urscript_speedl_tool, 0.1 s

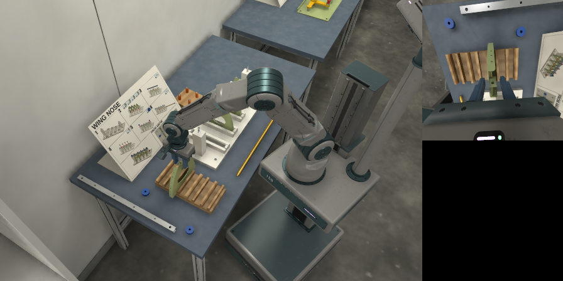R -116 1094 767, 0 100 0, -86 0 51, 34. Base. Camera 1255, 0 78 62, 100 0 0

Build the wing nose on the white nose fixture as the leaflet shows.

speedl(in_tool([0.001, 0.002, 0.046, 0.00, 0.00, 0.00]), a=5)
rq_move(177)
set_base([0.000, 0.000, 0.00])
